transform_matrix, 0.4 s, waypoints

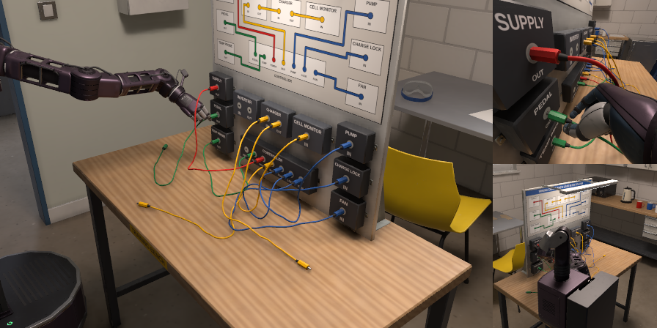R 635 -506 973, 62 -8 -78, -12 -99 1, 3, tips 13 28 105, 13 52 105, 5 37 62, -8 34 55, -18 33 50. Base. Camera -304 -1744 1568, 60 66 -45, 74 -67 0
matrix: 0.778 -0.123 0.616 0.635 -0.093 -0.992 -0.081 -0.506 0.621 0.006 -0.783 0.973; gripper: 0.003; thumb: 0.013 0.028 0.105; index: 0.013 0.052 0.105; middle: 0.005 0.037 0.062; ring: -0.008 0.034 0.055; little: -0.018 0.033 0.050
base: 0.000 0.000 0.000

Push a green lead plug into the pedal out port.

matrix: 0.778 -0.124 0.617 0.638 -0.094 -0.992 -0.081 -0.505 0.622 0.005 -0.783 0.974; gripper: 0.000; thumb: 0.013 0.035 0.105; index: 0.014 0.045 0.105; middle: 0.005 0.036 0.062; ring: -0.008 0.034 0.054; little: -0.018 0.032 0.049
